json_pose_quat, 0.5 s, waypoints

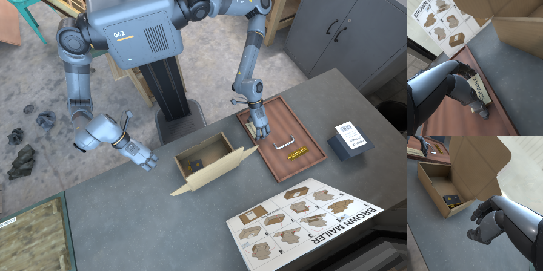R 491 -124 968, 0 -1 -100, 82 57 0, 23, tips 17 27 123, 25 67 125, 6 67 125, -14 67 121. L 455 363 823, 1 0 -100, -99 -13 -1, 88, tips 17 6 123, 28 -98 125, 6 -99 124, -17 -96 121. Base. Camera 770 68 1690, -38 5 -92, 30 95 -7
{"right": {"position": [0.491, -0.124, 0.968], "rotation": [0.002, 0.462, 0.887, -0.004], "gripper": 0.023, "thumb": [0.017, 0.027, 0.123], "index": [0.025, 0.067, 0.125], "middle": [0.006, 0.067, 0.125], "ring": [-0.014, 0.067, 0.121]}, "left": {"position": [0.455, 0.363, 0.823], "rotation": [0.005, -0.750, 0.661, -0.003], "gripper": 0.088, "thumb": [0.017, 0.006, 0.123], "index": [0.028, -0.098, 0.125], "middle": [0.006, -0.099, 0.124], "ring": [-0.017, -0.096, 0.121]}, "base": [0.000, 0.000, 0.000]}

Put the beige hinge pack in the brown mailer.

{"right": {"gripper": 0.024, "middle": [0.006, 0.068, 0.125], "ring": [-0.015, 0.067, 0.121]}, "left": {"position": [0.455, 0.363, 0.822], "rotation": [0.002, -0.751, 0.661, -0.002], "gripper": 0.087, "thumb": [0.017, 0.009, 0.123], "index": [0.028, -0.099, 0.125], "middle": [0.006, -0.090, 0.125], "ring": [-0.017, -0.086, 0.121]}}
